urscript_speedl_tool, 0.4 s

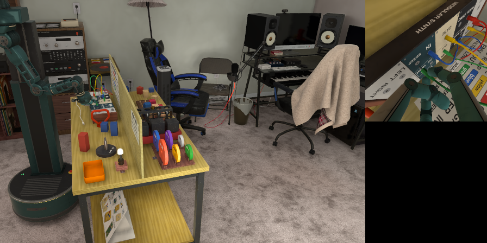R -598 869 1993, 42 62 66, 35 -78 51, 21, tips 0 29 104, 11 6 154, -12 7 153. Base. Camera 1792, 1 45 89, 100 -3 0

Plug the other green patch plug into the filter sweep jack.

speedl(in_tool([0.001, -0.002, 0.004, -0.02, 0.02, 0.04]), a=5)
rq_move(245)
set_thumb([0.000, 0.000, 0.000])
set_index([0.000, 0.000, 0.000])
set_middle([0.000, 0.000, 0.000])
set_base([0.000, 0.000, 0.000])
